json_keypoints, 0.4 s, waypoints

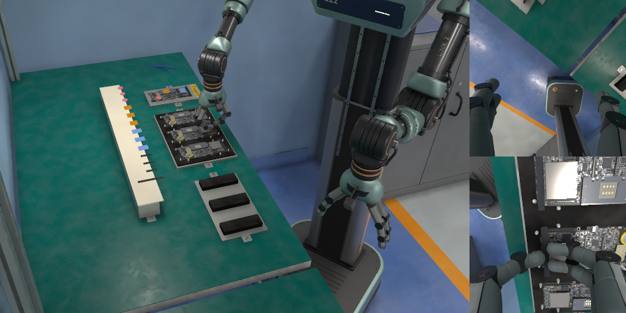R 187 -398 24, 0 0 -100, 83 -56 0, 2, tips 0 -12 130, 12 7 131, -12 7 131. L 514 215 203, 0 0 -100, 0 -100 0, 126, tips 0 75 145, 12 -74 147, -12 -74 147. Base. Camera 1338 431 1004, -67 -42 -61, -56 83 4
{"right": {"points": [186.9, -397.8, 143.6, 177.7, -391.4, 23.6, 196.2, -404.0, 23.6], "thumb": [0.0, -12.2, 129.6], "index": [11.5, 7.3, 130.6], "middle": [-11.5, 7.3, 130.7]}, "left": {"points": [514.0, 215.1, 322.7, 513.7, 142.2, 202.6, 513.7, 288.3, 202.7], "thumb": [0.0, 75.1, 145.4], "index": [11.5, -74.1, 146.5], "middle": [-11.5, -74.1, 146.5]}, "base": [0.0, 0.0, 0.000]}

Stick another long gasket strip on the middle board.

{"right": {"points": [182.6, -398.8, 135.1, 174.6, -392.7, 15.1, 191.0, -404.2, 15.1], "thumb": [0.0, -10.4, 129.2], "index": [11.5, 6.2, 130.1], "middle": [-11.5, 6.1, 130.2]}, "left": {"points": [514.5, 215.2, 322.4, 514.2, 142.3, 202.3, 514.2, 288.4, 202.6]}}
